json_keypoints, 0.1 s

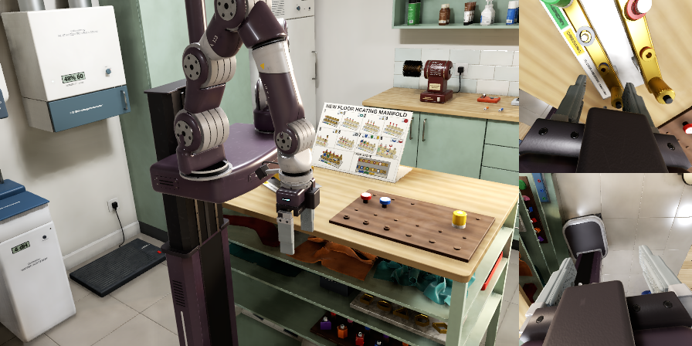R 329 -248 269, 0 0 -100, 0 -100 0, 94. L -107 547 170, -2 3 -100, 94 33 -1, 55. Base. Camera 693 -1024 759, -46 81 -37, 88 48 -6
{"right": {"points": [328.9, -247.6, 389.0, 328.9, -190.8, 268.9, 328.8, -304.8, 269.1]}, "left": {"points": [-104.3, 542.9, 289.5, -71.6, 559.3, 169.2, -142.1, 534.4, 169.9]}, "base": [0.0, 0.0, 0.000]}

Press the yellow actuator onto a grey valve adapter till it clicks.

{"right": {"points": [329.0, -247.9, 388.9, 328.8, -191.0, 268.9, 328.8, -305.0, 268.9]}, "left": {"points": [-57.1, 517.4, 291.3, -21.6, 529.9, 171.4, -94.4, 512.8, 171.4]}, "base": [-0.1, 0.0, 0.000]}
